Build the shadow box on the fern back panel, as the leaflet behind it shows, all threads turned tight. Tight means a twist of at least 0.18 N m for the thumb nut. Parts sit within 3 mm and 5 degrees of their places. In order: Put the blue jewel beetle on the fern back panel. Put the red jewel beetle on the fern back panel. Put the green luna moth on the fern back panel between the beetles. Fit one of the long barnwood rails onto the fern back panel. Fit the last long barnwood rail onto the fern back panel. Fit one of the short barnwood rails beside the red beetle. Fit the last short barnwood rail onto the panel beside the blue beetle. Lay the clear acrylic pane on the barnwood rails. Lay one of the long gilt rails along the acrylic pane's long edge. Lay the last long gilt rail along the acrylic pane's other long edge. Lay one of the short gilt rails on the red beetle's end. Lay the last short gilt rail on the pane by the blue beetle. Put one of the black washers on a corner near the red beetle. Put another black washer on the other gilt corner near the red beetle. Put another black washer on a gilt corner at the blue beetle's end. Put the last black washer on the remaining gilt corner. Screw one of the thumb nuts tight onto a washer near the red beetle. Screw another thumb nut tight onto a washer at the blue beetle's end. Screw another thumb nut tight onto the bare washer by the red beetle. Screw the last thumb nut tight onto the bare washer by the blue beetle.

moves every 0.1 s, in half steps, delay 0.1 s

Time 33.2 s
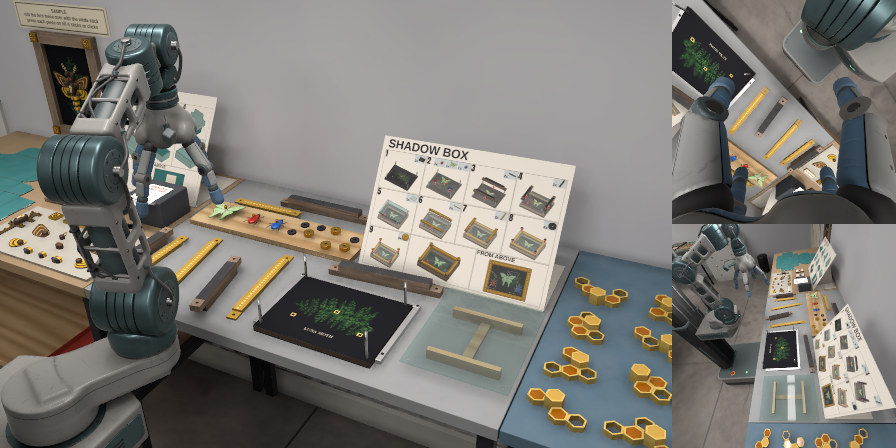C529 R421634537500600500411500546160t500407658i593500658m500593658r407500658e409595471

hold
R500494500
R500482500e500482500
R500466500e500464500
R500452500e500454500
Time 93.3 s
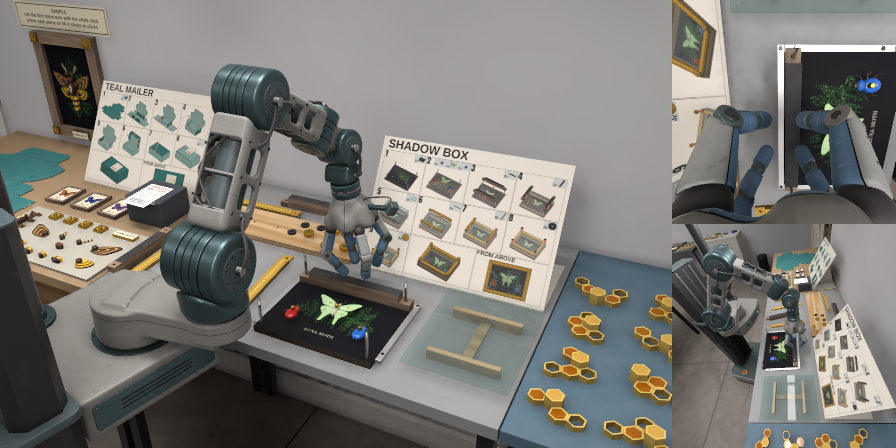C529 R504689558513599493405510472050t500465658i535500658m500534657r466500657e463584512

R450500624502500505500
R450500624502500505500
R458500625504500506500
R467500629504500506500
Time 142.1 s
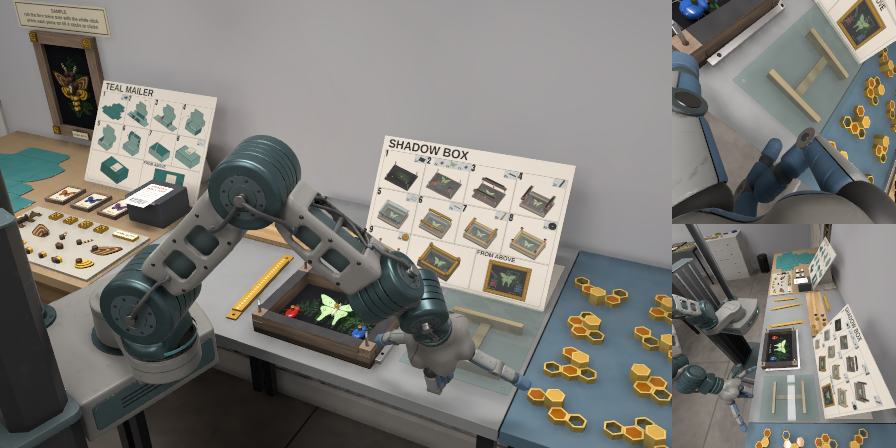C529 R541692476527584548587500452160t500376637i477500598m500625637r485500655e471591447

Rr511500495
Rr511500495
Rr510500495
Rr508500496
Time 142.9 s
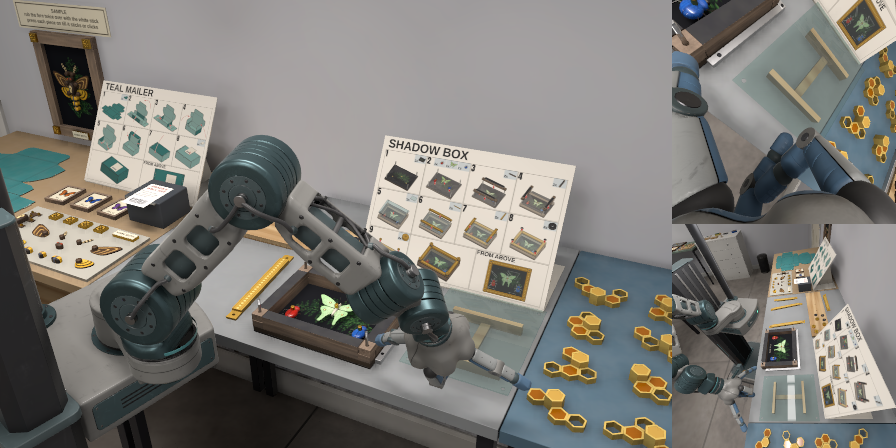C529 R540692476527584548587500452160t500376637i477500598m500625637r503500647e471591447

R497560503502500505500
R497562503503500503500
R496556505
R501542507
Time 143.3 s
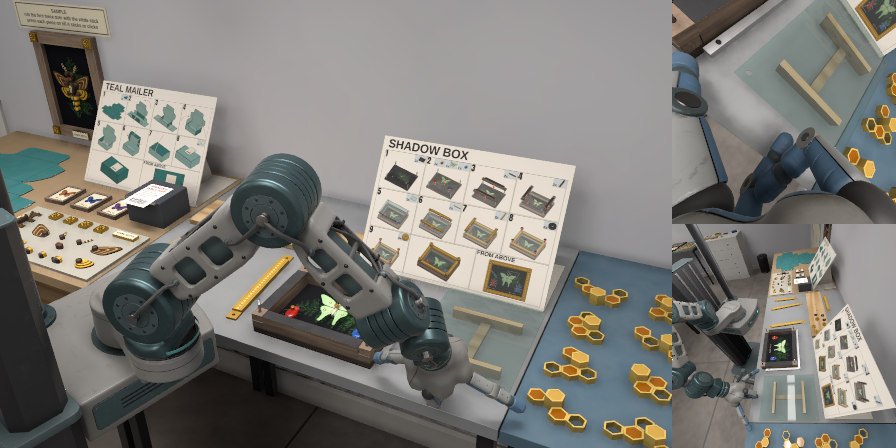C529 R539705477523584549587504452160t500376637i477500598m500625637r503500647e478597446

R508524518
R517510528
R519502534
R519500534
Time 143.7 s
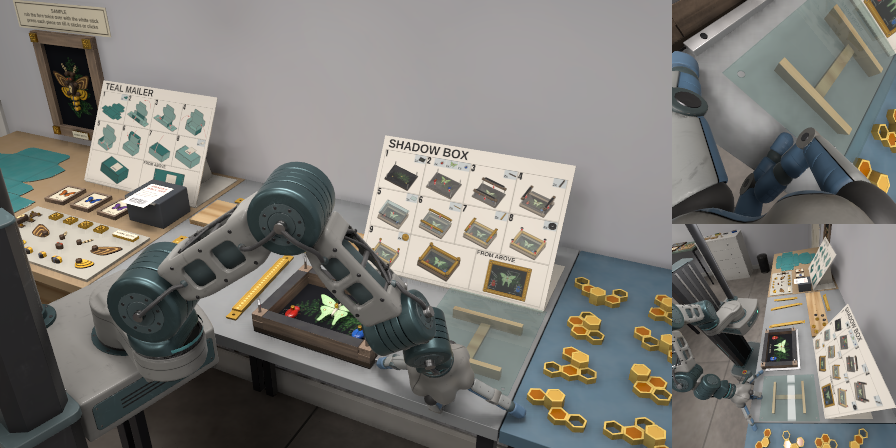C529 R542710482524584549588504452160t500376637i477500598m500625637r503500647e483601449

R519498534
R519498534e510510519
R517500533m500499500
R515500528m500498501
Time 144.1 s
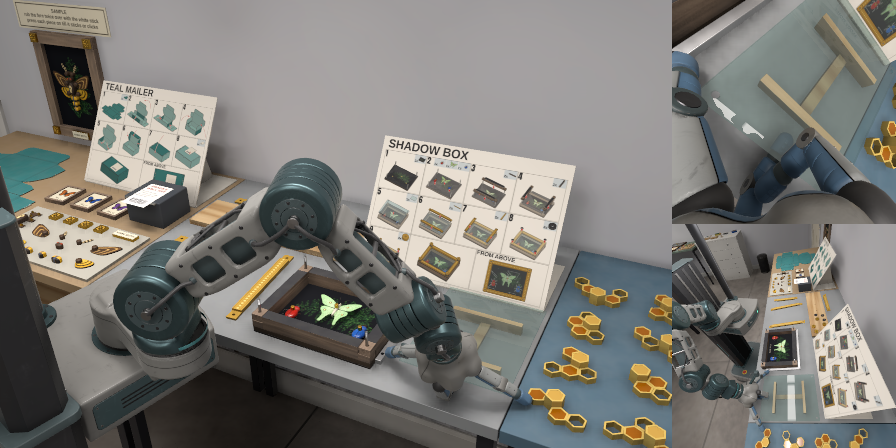C529 R546710488524584549587504452160t500376637i477500598m500625637r503500647e485602452

R510500519r502500499
Rm500501499
R500498500m500504497r503500499
R500498500
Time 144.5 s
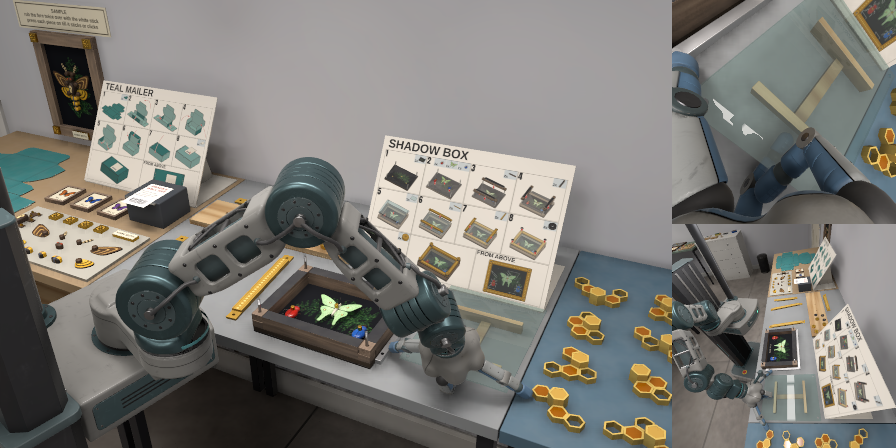C529 R547710491524584549587504452160t500376637i477500598m500623638r504500647e486602455

Rm500503497r503500498
Rm500500499
Rm500499501r509500492
Rr510500491
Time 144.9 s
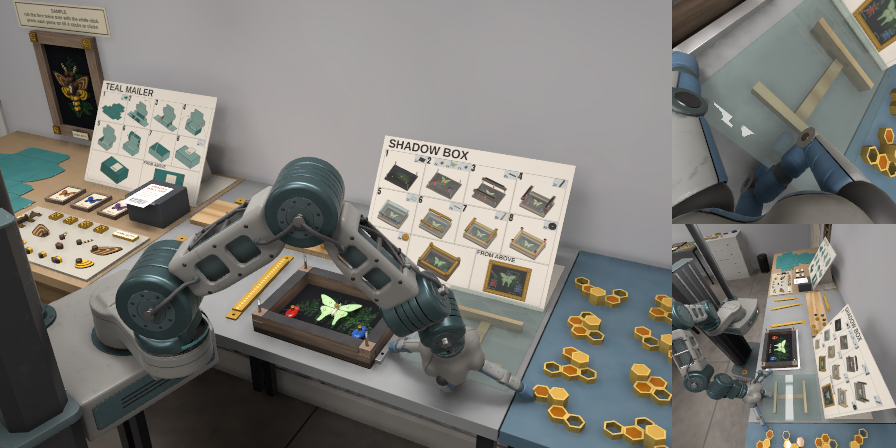C529 R547710491524584549587504452160t500376637i477500598m500624637r505500646e486602455

Rm500502498
hold
Rt500498498m500499501
Rt500497497m500499501
hold
Rt500496497
hold
Rt500501501m500499500
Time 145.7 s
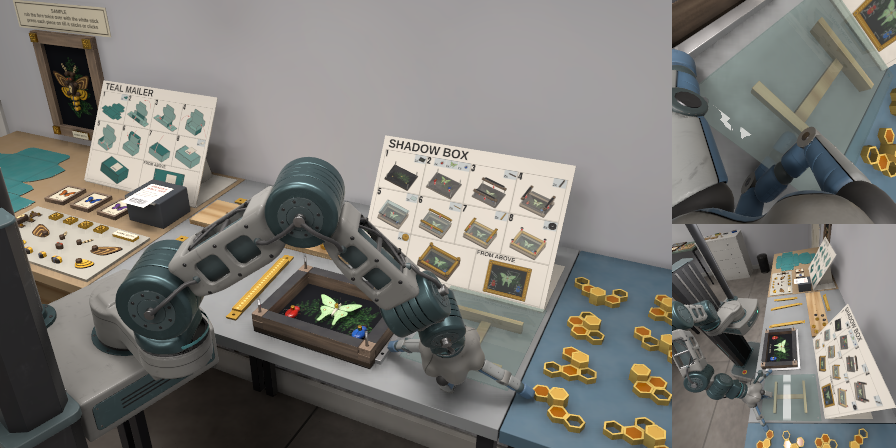C529 R547710491524584549587504452160t500372634i477500598m500626636r509500642e486602455

Rt500506505m500499501
hold
Rt500508506m500502499
R500496500503500499500t500508505m500501499
R500490500507500494500t500505504m500499501
R500482500511500489500
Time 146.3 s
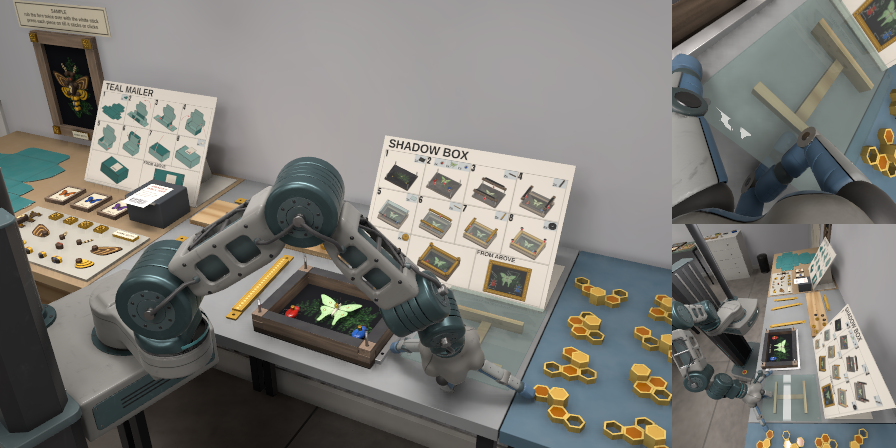C529 R547709492524583550588504452160t500380640i477500598m500628634r509500643e486602454

R500474500517502485500
R501470503519502484500
R500470500520500487500
R500470500518500488500
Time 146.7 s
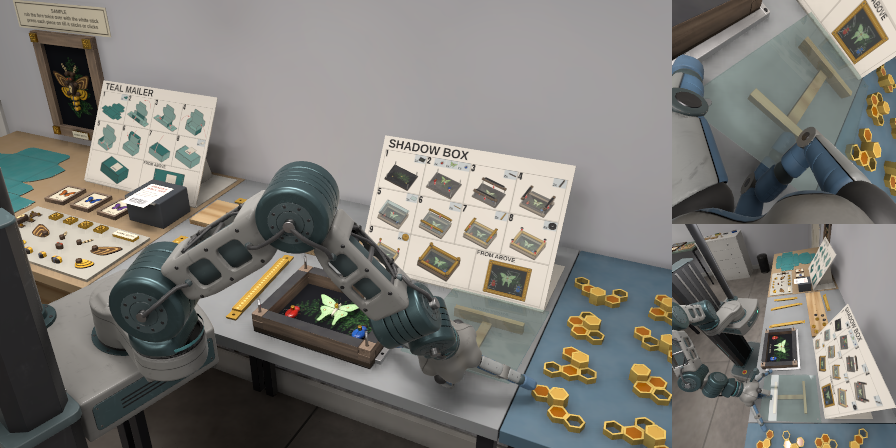C529 R548705492532575558587501451160t500379640i477500599m500628634r506500645e484602450

R501472498515500489500
R498476499512500492500
hold
hold
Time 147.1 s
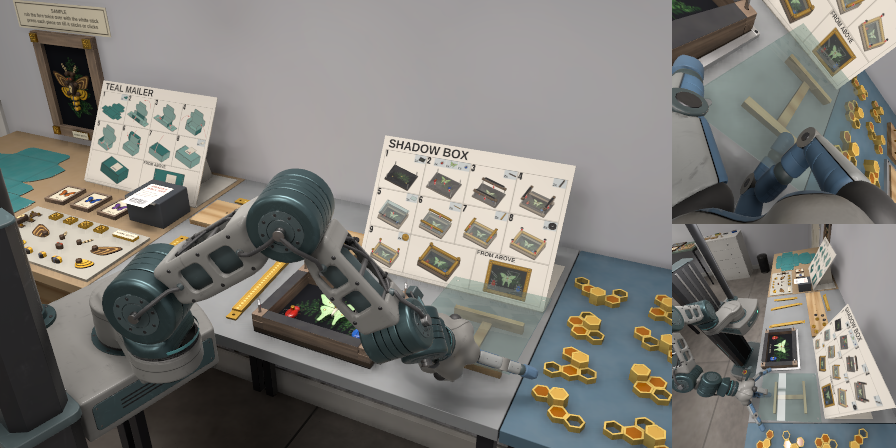C529 R548699492537566565587499451160t500379640i477500599m500628634r504500646e482602446

hold
hold
R500498500
R499498502
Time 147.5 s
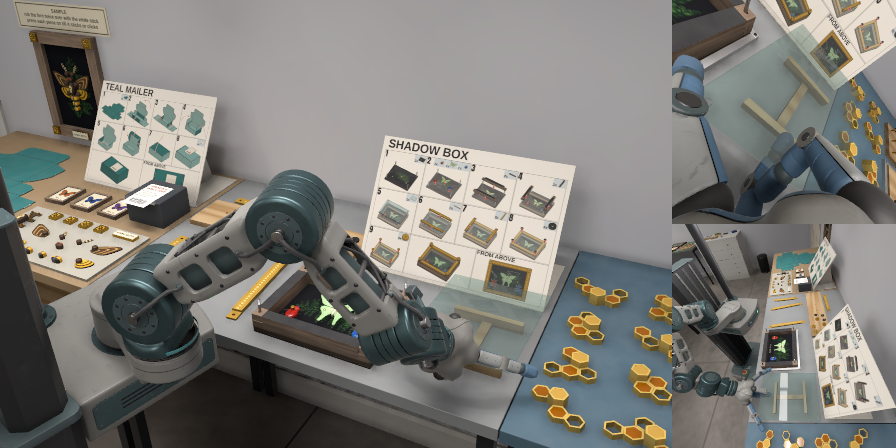C529 R548698492537566566587500451160t500379640i477500598m500628634r504500646e482603446

hold
R499500502
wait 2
Rt500495496m500497503r504500495
Rt500491493m500496504r510500491
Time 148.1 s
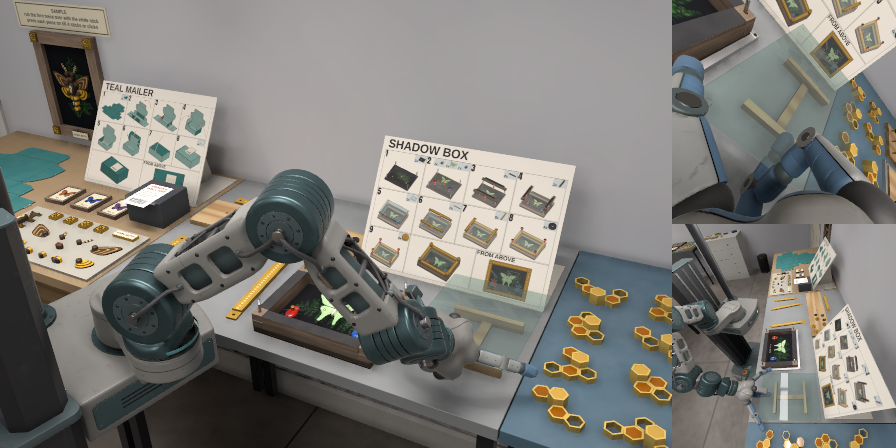C529 R548698492537566566587500451160t500379640i477500598m500628634r504500646e482602446

Rt500491493
Rt500493493i499500501
Rt500500499i499500502m500497502
Rt500506506i499500503
